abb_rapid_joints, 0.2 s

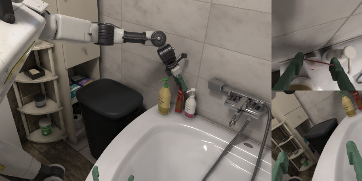R joints 57 46 -62 94 -29 39 -135, 431 -80 162, -1 100 -7, 93 -2 -38, 124. L joints 98 40 -58 52 -56 -33 -82, 822 516 191, 47 15 -87, 30 -95 0, 56. Torso joints 319. Camera 451 -680 892, 7 85 -52, 100 -7 3
T_ROB_R: MoveAbsJ [57.1,45.9,-61.7,94.0,-29.0,38.9,-134.9], vmax, fine, tool0;
T_ROB_R: g_MoveTo 124.0;
T_ROB_L: MoveAbsJ [98.4,39.7,-57.5,52.2,-55.9,-33.2,-82.3], vmax, fine, tool0;
T_ROB_L: g_MoveTo 56.4;
Set_torso [318.6];

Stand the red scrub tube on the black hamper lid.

T_ROB_L: MoveAbsJ [99.9,40.4,-56.6,53.8,-59.0,-34.1,-80.6], vmax, fine, tool0;
T_ROB_L: g_MoveTo 47.0;
